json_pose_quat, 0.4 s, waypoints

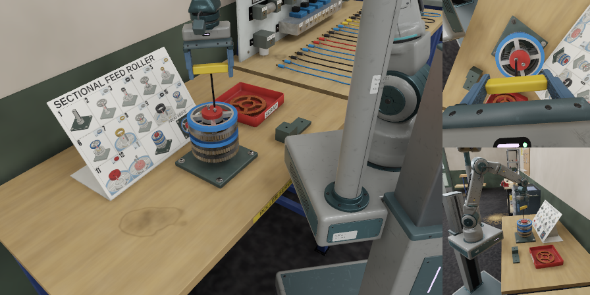R 255 393 293, 0 -1 -100, 13 99 -1, 89. Base. Camera -597 429 682, 80 -4 -59, -11 -99 -7
{"arm": {"position": [0.255, 0.393, 0.293], "rotation": [0.002, -0.063, -0.998, 0.004], "gripper": 0.089}, "base": [0.000, 0.000, 0.000]}

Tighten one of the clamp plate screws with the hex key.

{"arm": {"position": [0.255, 0.392, 0.290], "rotation": [0.002, 0.325, -0.946, 0.000], "gripper": 0.079}}
